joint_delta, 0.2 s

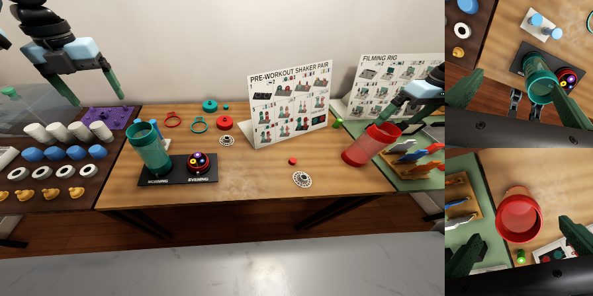R joints 121 68 -88 68 90 -100 0, 508 -578 211, 0 1 -100, -1 100 1, 110. L joints 132 46 -89 84 102 -105 -128, 541 301 305, 0 0 -100, 21 -98 0, 98. Torso joints 434. Base. Camera 175 -4 520, 63 -4 -77, -6 -100 0

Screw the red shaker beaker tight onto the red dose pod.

R495502500503500505502500
